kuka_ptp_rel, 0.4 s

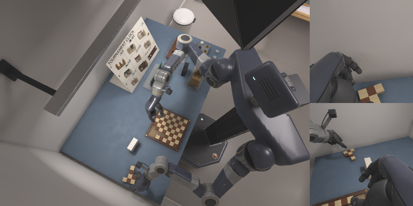R joints 69 78 -82 114 97 -52 36, 433 -103 212, -19 62 -76, 95 30 0, 20, tips 15 23 124, 15 71 126, 6 43 74, -10 40 66, -21 39 60. L joints 31 53 -66 86 7 -84 109, 644 183 101, 47 -27 -84, -49 -87 0, 42, tips 15 -8 124, 15 -86 125, 6 -44 74, -10 -40 66, -22 -40 59. Torso joints 539. Base. Camera 538 155 1208, -11 -33 -94, -97 24 2

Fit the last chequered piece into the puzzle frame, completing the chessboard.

R: PTP_REL {A1 0.03, A2 -0.06, A3 -0.07, A4 0.00, A5 -0.04, A6 0.03, A7 -0.04}
R: GRIP(19.6)
L: PTP_REL {A1 0.90, A2 -4.51, A3 -3.27, A4 -4.01, A5 -4.21, A6 6.36, A7 2.80}
L: GRIP(41.5)
